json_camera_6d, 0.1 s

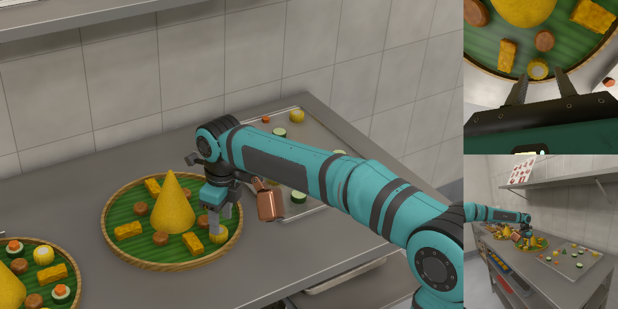R -25 149 1445, -1 81 59, 45 -52 73, 50. Base. Camera 1023, 2 -81 -58
{"arm": {"position": [-0.025, 0.149, 1.445], "rotation": [-0.891, -0.274, 0.362, 0.453, -0.518, 0.725], "gripper": 0.050}, "base": [0.000, 0.000, 0.000]}

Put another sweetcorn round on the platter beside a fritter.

{"arm": {"position": [0.001, 0.103, 1.463], "rotation": [-0.927, -0.227, 0.297, 0.374, -0.540, 0.754], "gripper": 0.054}, "base": [0.000, 0.000, 0.000]}
